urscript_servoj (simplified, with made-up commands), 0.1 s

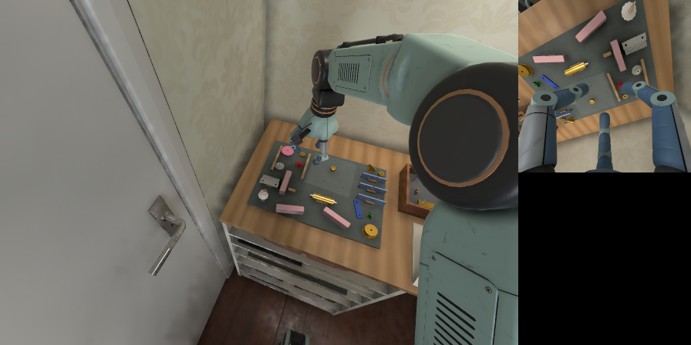R joints -27 32 81 -4 60 -9, 502 253 181, 0 0 -100, 80 60 0, 56, tips 0 -35 147, 32 18 147, -32 19 147. Torso joints 279. Base. Camera 40 236 699, 54 20 -82, 36 -93 0
servoj([-0.4637, 0.5633, 1.4068, -0.0640, 1.0551, -0.1548])
rq_move(154)
set_thumb([0.000, -0.035, 0.147])
set_index([0.032, 0.018, 0.147])
set_middle([-0.032, 0.019, 0.147])
set_torso([0.279])
set_base([0.000, 0.000, 0.0000])

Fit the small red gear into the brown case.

servoj([-0.4600, 0.6426, 1.3448, -0.0656, 1.0291, -0.1313])
rq_move(171)
set_thumb([0.000, -0.030, 0.147])
set_index([0.027, 0.015, 0.147])
set_middle([-0.027, 0.016, 0.147])
